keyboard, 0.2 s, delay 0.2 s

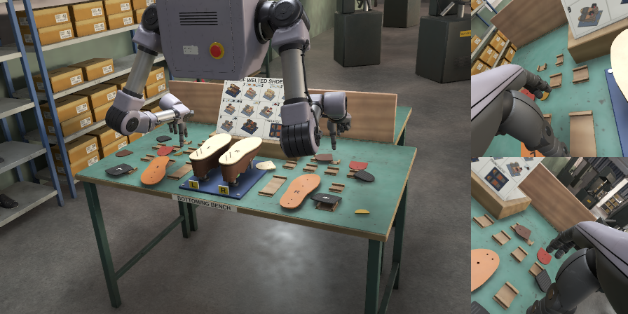R 321 617 1520, 7 99 14, 28 -16 95, 83, tips 15 -2 125, 25 96 126, 5 96 125, -11 40 66, -27 38 59. L -283 701 1837, 1 100 1, 2 1 -100, 96, tips 15 10 123, 26 -103 125, 5 -104 125, -11 -40 66, -27 -38 59. Base. Camera 837, -3 40 92, 100 7 0

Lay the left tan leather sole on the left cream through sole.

R> x1 L> a21 f10 s3 q14
